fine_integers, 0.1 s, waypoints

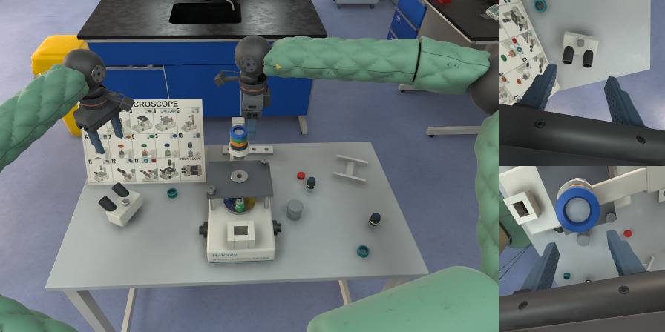R 715 147 360, 2 -1 -100, 100 -9 2, 61. L 689 525 343, 0 0 -100, -87 49 0, 61. Camera -24 206 950, 71 -5 -71, -6 -100 2
71523,14744,35976,23055,21098,127,6088,68922,52504,34287,15866,-27099,-35,6088

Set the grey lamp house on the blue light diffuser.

69844,7611,27084,25960,17608,60,6879,69038,52501,34266,15740,-27205,66,6088
